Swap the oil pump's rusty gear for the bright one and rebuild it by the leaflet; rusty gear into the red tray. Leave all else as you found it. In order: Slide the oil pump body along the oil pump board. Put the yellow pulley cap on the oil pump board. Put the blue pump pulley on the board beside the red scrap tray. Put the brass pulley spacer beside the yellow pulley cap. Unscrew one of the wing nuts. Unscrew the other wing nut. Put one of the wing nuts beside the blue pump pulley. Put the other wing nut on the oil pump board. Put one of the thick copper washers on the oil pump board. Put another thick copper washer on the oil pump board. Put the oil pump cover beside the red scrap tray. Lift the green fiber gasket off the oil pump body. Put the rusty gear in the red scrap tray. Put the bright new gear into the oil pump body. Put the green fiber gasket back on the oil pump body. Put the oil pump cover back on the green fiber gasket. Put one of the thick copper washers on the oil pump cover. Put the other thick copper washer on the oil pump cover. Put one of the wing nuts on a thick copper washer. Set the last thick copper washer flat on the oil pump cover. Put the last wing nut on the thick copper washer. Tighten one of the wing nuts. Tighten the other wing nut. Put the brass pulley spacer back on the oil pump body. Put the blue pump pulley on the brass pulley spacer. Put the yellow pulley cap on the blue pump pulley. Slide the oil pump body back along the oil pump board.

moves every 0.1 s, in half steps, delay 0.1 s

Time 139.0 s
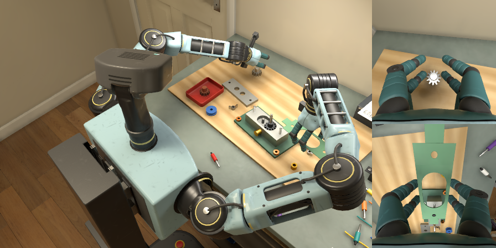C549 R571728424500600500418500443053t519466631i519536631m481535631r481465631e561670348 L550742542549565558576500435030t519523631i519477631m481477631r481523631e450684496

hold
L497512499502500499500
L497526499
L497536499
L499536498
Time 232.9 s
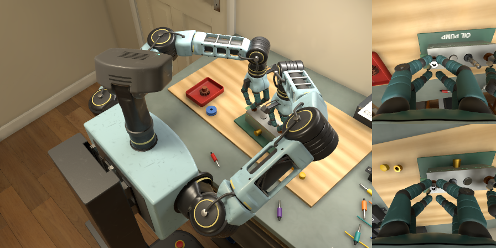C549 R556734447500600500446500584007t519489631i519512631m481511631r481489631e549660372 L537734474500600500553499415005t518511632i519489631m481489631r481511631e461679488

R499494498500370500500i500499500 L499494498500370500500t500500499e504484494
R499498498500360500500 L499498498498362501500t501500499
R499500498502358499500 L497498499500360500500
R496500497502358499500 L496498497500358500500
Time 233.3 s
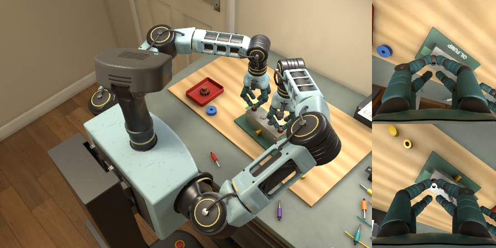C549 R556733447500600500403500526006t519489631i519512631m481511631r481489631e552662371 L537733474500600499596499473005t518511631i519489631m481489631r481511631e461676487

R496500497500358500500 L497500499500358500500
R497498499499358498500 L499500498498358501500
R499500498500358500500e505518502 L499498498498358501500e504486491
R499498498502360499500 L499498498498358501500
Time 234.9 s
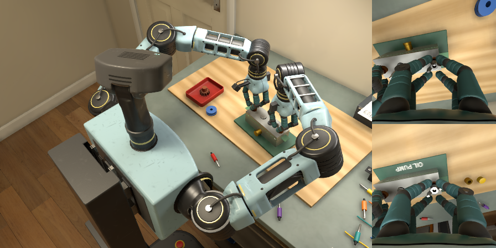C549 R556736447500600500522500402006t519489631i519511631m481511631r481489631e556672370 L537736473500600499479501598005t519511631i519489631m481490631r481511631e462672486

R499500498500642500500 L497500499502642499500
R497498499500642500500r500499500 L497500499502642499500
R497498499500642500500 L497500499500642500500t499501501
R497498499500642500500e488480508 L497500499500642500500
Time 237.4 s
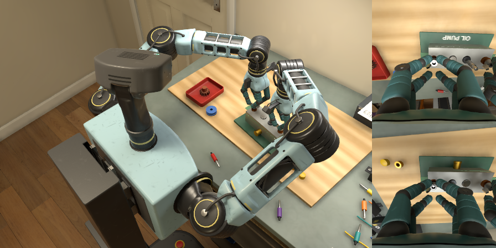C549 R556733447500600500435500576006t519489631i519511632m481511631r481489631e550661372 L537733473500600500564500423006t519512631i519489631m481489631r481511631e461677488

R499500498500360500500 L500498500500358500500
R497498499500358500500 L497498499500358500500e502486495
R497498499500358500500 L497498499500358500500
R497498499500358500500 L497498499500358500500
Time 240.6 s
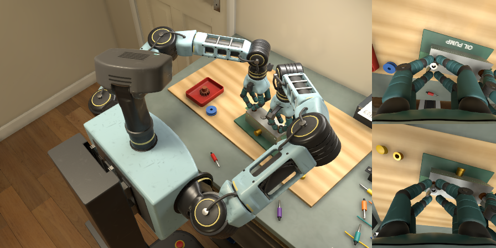C549 R556737447500600500432500573005t519489631i519511631m481511631r481488631e552663372 L537737473500600500568500427000t519510630i519494629m481493630r481506630e462678488

R497472499500478500500 L497472499499478498500t500499500i500499501m500502500r500499500
R497478499500418500500 L496478497499418498500t499500500i500498501m500501500r500501500
R498490496500382500500 L496490497500382500500t500503501i500494502m500496502r500505502
R499498498500364500500i500499500 L499496498500364500500
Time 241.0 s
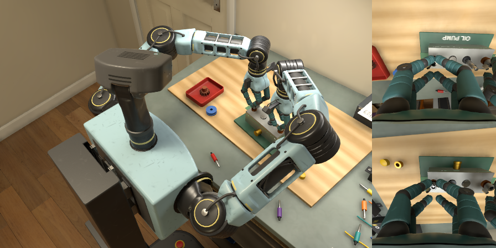C549 R556733447500600500435500576007t519489631i519512631m481511631r481489631e551662372 L537733474501600500564499423000t519509630i519494629m481493630r481507630e461677488

R499500498500360500500 L500498500500358500500t500502501r500503501
R499500498500358500500 L499498498500358500500e505488493
R499498498500358500500 L496500497498358501500m500499500
R499500498500358500500e507518501 L496498497498358501500
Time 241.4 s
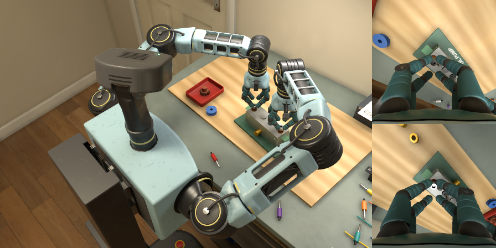C549 R556733447500600500400500506006t519489631i519511631m481511631r481489631e553666371 L537733474500600500600500494006t519511631i519489631m481490631r481511631e461675487

R499498498500358500500 L497498499498358501500
R497500499500358500500 L499498498500358500500
R497500499502358499500 L499500498500358500500
R497500499502358499500 L499500498500358500500e508484489
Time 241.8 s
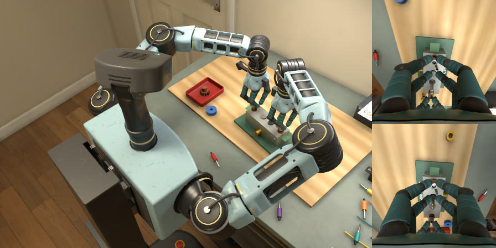C549 R556733447500600500429499430006t519489631i519511631m481511631r481489631e555669371 L537733474500600499571500570006t519511631i519489631m481489631r481511631e461673487

R498500496502358499500 L499500498500358500500
R498498496500358500500 L497498499498358501500
R499498498500358500500 L497498499498358501500
R499498498502360499500e504512503 L497498499498358501500
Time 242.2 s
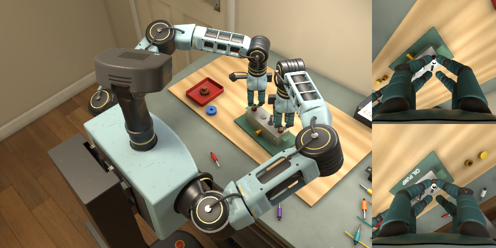C549 R556733447500600500505500400006t519489631i519511631m481511631r481489631e556672370 L537733473501600500496500600006t519511631i519489631m481489631r481511631e461670485

R497500499502384499500 L497498499500384500500
R497500499502428499500 L497498499500428500500
R499498498
R499498498
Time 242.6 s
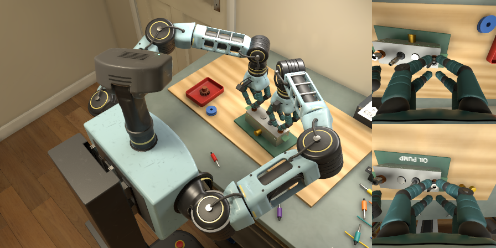C549 R556733447500600500567500426006t519489631i519511631m481511631r481489631e557673370 L537733474500600500433500574006t519511631i519489631m481489631r481511631e461668484

hold
R497498499500500500500
hold
R497502499500502500500 L499502498500502500500
R499514498500516500500 L497514499500516500500
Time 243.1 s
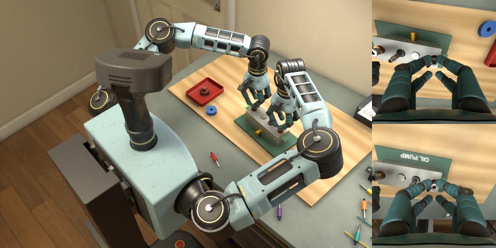C549 R556733447500600500570500429006t519489631i519511631m481511631r481489631e557674370 L537733474500600500430501572006t519511631i519489631m481489631r481511631e461668484

R499526498500538500500 L499526498500536500500
R499524498500574500500 L497524499500574500500
R497514499500608500500 L497514499500608500500
R497504499500630500500 L497504499502630499500
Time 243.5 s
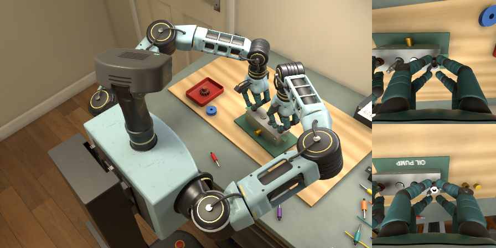C549 R556736447500600500548500413006t519489631i519511631m481511631r481490631e557674370 L537737474500600499452501588006t519511631i519489631m481489631r481511631e462670485

R497500499500638500500r500499500e492484506 L497502499502638499500
R499500498500640500500 L499500498502640499500e505514502
R497500499500642500500 L497500499500642500500
R496500497500642500500 L499500498500642500500
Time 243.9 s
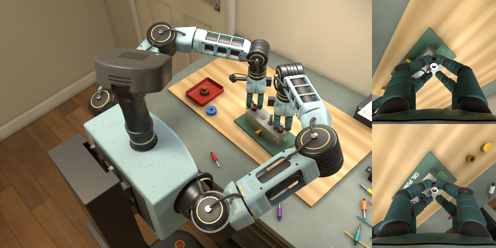C549 R556737447500600501461501408005t519489631i519511631m481511631r481489631e556671370 L537737474500600500540500592006t519511631i519489631m481489631r481511631e462673486

R497500499500642500500 L497500499500642500500
R497498499500642500500 L497500499502642499500
R497498499500642500500 L496500497502642499500
R497498499500642500500 L499498498501642497500m500499500
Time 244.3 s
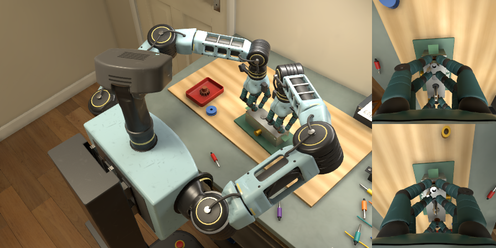C549 R556737447500600500409501458005t519489631i519510631m481511631r481489631e555669371 L537737474500600500591500542005t519511631i519489631m481489631r481511631e462675487

R497500499501642502500e488480508 L497500499500642500500
R497498499501642502500 L499500498500642500500
R499498498501642502500i500502500 L497500499500642500500
R499498498500642500500i500502501 L499498498499642498500e502504499
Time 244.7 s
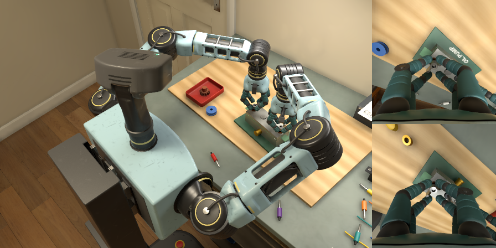C549 R556737447500600501408500539005t519489631i519510631m481511631r481489631e553666371 L537737474500600500592500461005t519511631i519489631m481489631r481511631e462678488

R499496498500632500500 L497496499500632500500
R499484498500580500500 L497484499502580499500
R497472499500514500500 L497472499502516499500
R499474498500444500500i500501500 L497474499500444500500m500501500
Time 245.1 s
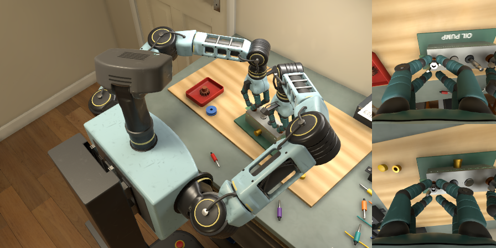C549 R556735447500600500449500586006t519489631i519512632m481511631r481489631e551662372 L537735474500600500550500414005t519511631i519489631m481488631r481511631e461677488

R499484498500398500500 L499484498500396500500
R499496498500370500500i500500499 L499494498500370500500
R499498498500362500500 L499498498500362500500
R499500498500358500500i500499500 L499500498500360500500
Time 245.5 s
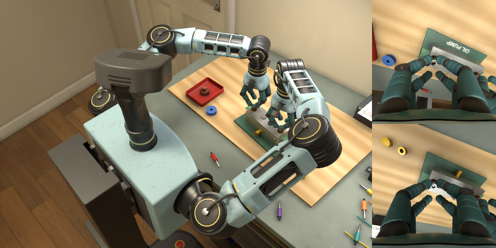C549 R556733447500600500411500546007t519489631i519512631m481511631r481489631e552664371 L537733474500600500589500454006t519511631i519489631m481489631r481511631e461676487

R497498499499358498500e507518501 L496498497500358500500
R496500497499358498500 L496498497500358500500
R499498498500358500500 L496498497500358500500
R499500498500358500500 L499500498500358500500
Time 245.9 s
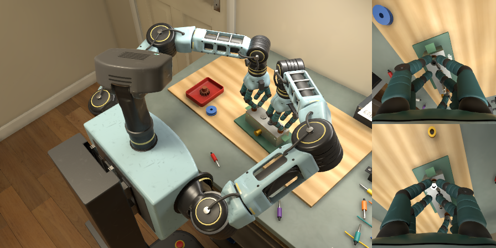C549 R556733447500600500406500465006t519489631i519511631m481511631r481489631e554667371 L537733474500600500594500535006t519511631i519489631m481489631r481511631e461674487

R499500498500358500500 L499500498500358500500e504484491
R497500499502358499500 L499498498498358501500
R496498497502358499500 L497498499500358500500
R498498496502358499500 L497498499500358500500
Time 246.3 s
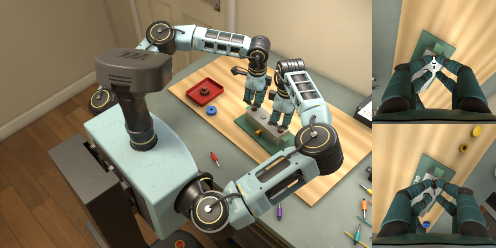C549 R556733447500600500474500404006t519489631i519511631m481511631r481489631e556671370 L537733473500600500527500596006t519511631i519489631m481489631r481511631e461671486

R499498498500360500500e502512504 L497498499500358500500
R499500498500360500500 L497500499500358500500
R497502499500368500500 L499500498499368498500
R497514499500420500500 L497514499500420500500
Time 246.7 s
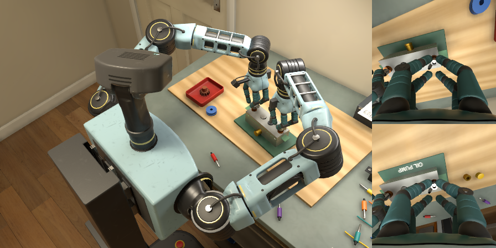C549 R556733447500600500544500410006t519489631i519511631m481511631r481489631e557673370 L537733474500600500456500590006t519511631i519489631m481489631r481511631e461669485

R499526498502486499500 L499526498500486500500
R499524498500556500500 L497524499500556500500e505514502
R499514498500604500500 L497514499500604500500
R497504499500630500500 L497504499500630500500
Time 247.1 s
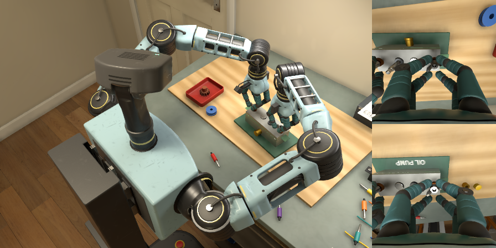C549 R556737447500600500549500413006t519489631i519511631m481511631r481489631e557675370 L537737474500600500452500587006t519511631i519489631m481489631r481511631e462669485

R497500499500640500500e494486505 L497500499500640500500
R497500499500640500500 L499500498500642500500m500499500
R497500499500642500500 L497500499500642500500
R497500499500642500500 L497500499500642500500
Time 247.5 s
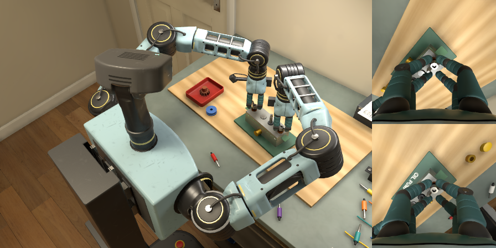C549 R556737447500600500471500404006t519489631i519511631m481511631r481489631e556673370 L537737473500600500530500595006t519511631i519489631m481489631r481511631e462672486

R497498499500642500500 L499500498499642498500
R497498499500642500500e490480507 L499500498501642497500
R497498499500642500500 L497500499501642497500
R497498499500642500500 L497498499502642499500
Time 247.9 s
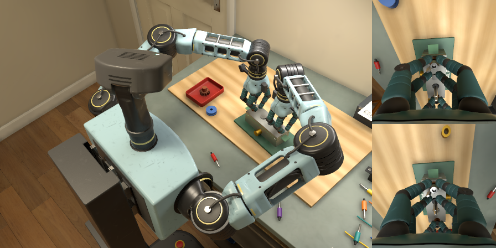C549 R556737447500600501409500458005t519489631i519511631m481511631r481489631e556670370 L537737474500600499591500542005t519511631i519489631m481489631r481511631e461675487

R497498499500642500500 L497498499502642499500
R499498498500642500500 L499500498500642500500m500500501
R499500498500642500500i500501500 L499500498500642500500e502508499
R497498499501642502500 L499500498500642500500
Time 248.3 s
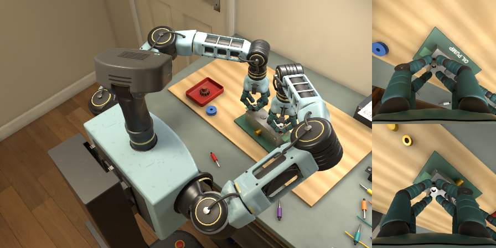C549 R556737447500600500412500548005t519489631i519510631m481511631r481489631e553666371 L537737474500600499587500451005t519511631i519489631m481489631r481511631e462678488

R497496499501632502500e485480510 L497496499502632499500
R499484498500580500500i500502500 L497484499500580500500
R499472498500514500500 L497472499500514500500
R499474498500444500500 L497474499499444498500m500500499
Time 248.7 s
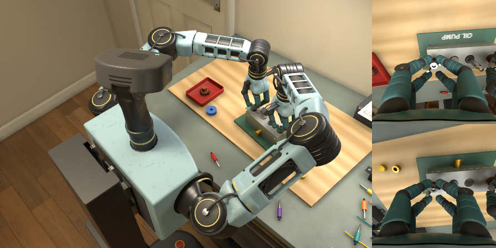C549 R556735447500600500449500586006t519489631i519512631m481511631r481489631e551663372 L537735474500600500550500414006t519511631i519489631m481489632r481511631e461678488

R499484498500396500500 L498484496499396498500m500500499
R499496498500370500500i500499500 L499494498500370500500
R499498498500370500500 L499498498500368500500
R499500498500406500500 L499500498500406500500
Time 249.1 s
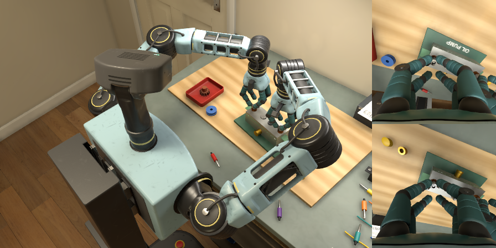C549 R556733447500600500407500537006t519489631i519511631m481511631r481489631e553665371 L537733474500600500593499463006t519511631i519489631m481489631r481511631e461676487

L496498497500450500500
R496498497500482500500 L497498499
L497498499
hold
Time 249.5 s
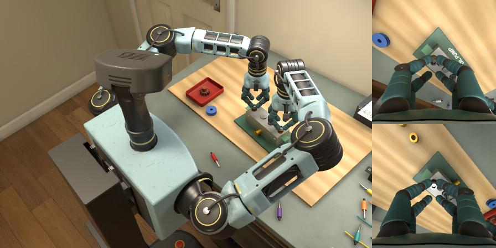C549 R556733447500600500401500516006t519489631i519511631m481511631r481489631e554667371 L537733474501600500599499484006t519511631i519489631m481489631r481511631e461675487

hold
R499500498499454498500 L497500499500454500500e504492495
R499500498499408498500 L497498499500408500500
R499500498500372500500 L497498499500372500500
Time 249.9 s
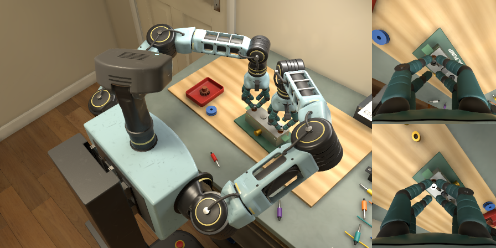C549 R556733447500600500400500502006t519489631i519511631m481511631r481489631e554667371 L537733474500600500600500497006t519511631i519489631m481489631r481511631e461675487

R499500498500362500500 L499498498500362500500
R499498498500360500500 L499500498498358501500
R497498499502358499500e504514500 L499498498498358501500
R497498499502358499500 L497498499498358501500e504484491
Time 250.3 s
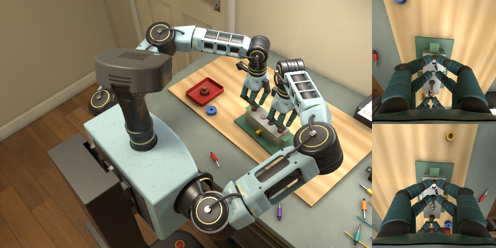C549 R556733447500600500436500423006t519489631i519511631m481511631r481489631e556670370 L537733474500600500564500577006t519511631i519489631m481489631r481511631e461672486

R497500499500358500500 L496498497500358500500
R499500498500358500500 L496498497500358500500
R499500498500358500500 L499500498500358500500
R499500498502358499500 L500500500498358501500
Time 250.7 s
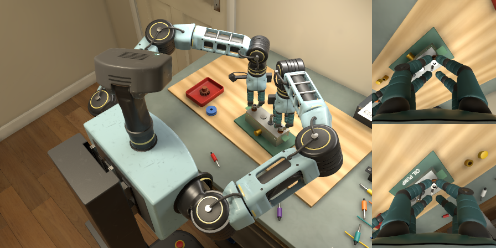C549 R556733447500600500504500400006t519489631i519511631m481511631r481489631e556672370 L537733473501600500496500600006t519511631i519489631m481489631r481511631e461670485

R496502497500368500500 L499502498498368501500
R497514499500420500500 L497514499500420500500
R497526499500486500500 L497524499500486500500
R499524498500556500500 L497524499500556500500
